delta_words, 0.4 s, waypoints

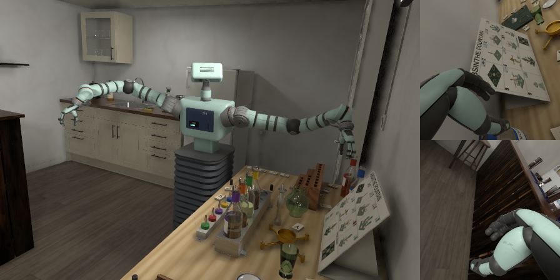R -774 355 1519, 0 100 0, -83 0 -56, 44, tips 12 11 104, 18 68 105, 3 68 106. L 639 341 1194, -2 100 0, -8 0 100, 44, tips 13 -11 104, 18 -68 106, 4 -67 106. Base. Camera 1448, 2 25 97, 100 -6 0

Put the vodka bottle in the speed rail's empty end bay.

R right 0 open 1t500500500m500501500 L right 90 down 17 near 4 ccw 19 tipright 1 open 1t500500500i500500500 B500500500
